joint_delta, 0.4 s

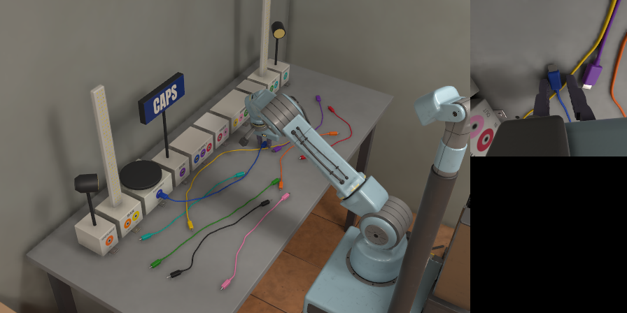R joints 4 58 -40 81 18 53 25, 615 -300 19, 2 -21 -98, -100 -7 -1, 26. Torso joints 465. Base. Camera -152 1123 1286, 40 -65 -64, -85 -53 1

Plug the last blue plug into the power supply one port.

R503502502496498505498474
